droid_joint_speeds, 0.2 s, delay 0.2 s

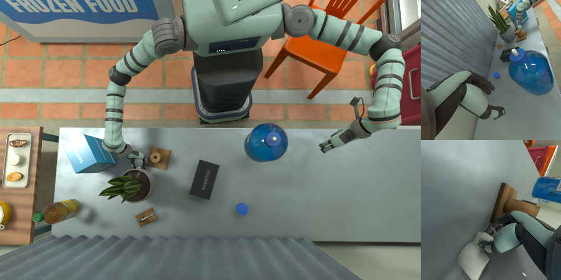R joints 11 54 8 81 108 -69 -117, 517 -492 746, 76 -18 -63, -4 95 -32, 15, tips 14 25 104, 17 54 105, 3 51 105. L joints 76 82 -39 96 138 -90 4, 531 277 1061, 0 0 -100, -54 84 0, 40, tips 13 -13 105, 18 -66 106, 4 -66 105. Torso joints 186. Base. Camera 574 -143 1941, -12 1 -99, 14 99 -1

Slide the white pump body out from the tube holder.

[-0.25, -0.01, 0.06, 0.34, -0.32, 0.32, 0.36, 1.00, 0.000, 0.000, 0.000, 0.000, 0.000, 0.000, 0.000, 0.000, 0.000, 0.00, 0.00, 0.00, 0.00, 0.00, 0.00, 0.00, 0.50, 0.000, 0.000, 0.000, 0.000, 0.000, 0.000, 0.000, 0.000, 0.000, 0.000, 0.000, 0.000, 0.00]
